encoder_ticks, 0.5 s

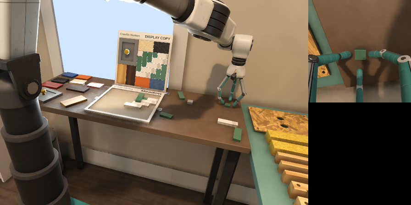R joints 64 45 -76 41 81 -68 -57, 645 -590 23, 9 -2 -100, 61 79 4, 46, tips 0 -30 200, 25 15 200, -25 15 200. Torso joints 460. Base. Camera -345 -524 477, 84 28 -47, 34 -94 5
2774,2560,1184,2514,2965,1278,1398,46,0,-30,200,25,15,200,-25,15,200,460,0,0,2048

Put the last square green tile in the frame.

2768,2542,1188,2482,2968,1291,1382,46,0,-30,200,26,15,200,-25,15,200,460,0,0,2048
